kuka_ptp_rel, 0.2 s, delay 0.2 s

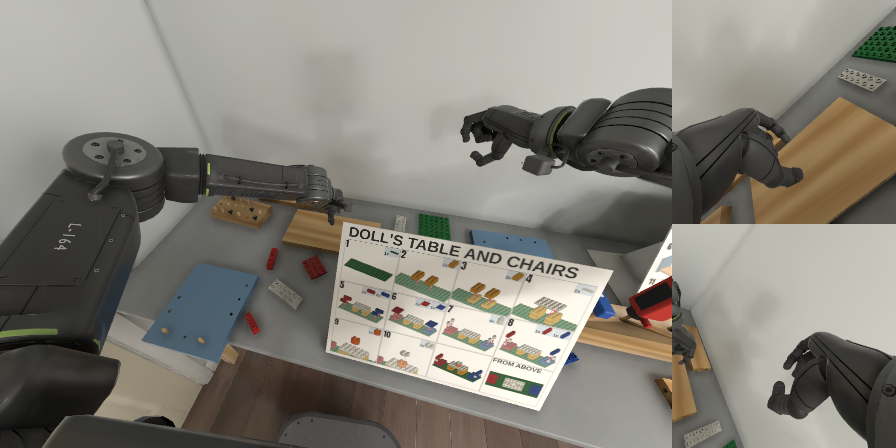R joints 125 65 -116 117 -111 29 -139, 564 -183 1111, 43 26 -87, 75 43 50, 11, tips 15 23 90, 14 56 92, 5 37 62, -8 34 56, -18 33 50. L joints 96 27 -117 89 56 -46 74, 615 70 859, 2 -3 -100, -98 18 -2, 19, tips 13 -14 105, 18 -64 105, 5 -29 64, -8 -28 57, -17 -29 51. Torso joints 675. Base. Camera 136 7 1344, 67 8 -73, 12 -99 0

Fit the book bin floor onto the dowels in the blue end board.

R: PTP_REL {A1 0.05, A2 -0.02, A3 0.06, A4 0.15, A5 -0.17, A6 0.14, A7 0.23}
R: GRIP(11.2)
L: PTP_REL {A1 0.04, A2 0.16, A3 0.00, A4 0.20, A5 -0.10, A6 0.00, A7 0.08}
L: GRIP(19.0)
SET_base({forward 10.7, left -7.7, turn_left -1.14})
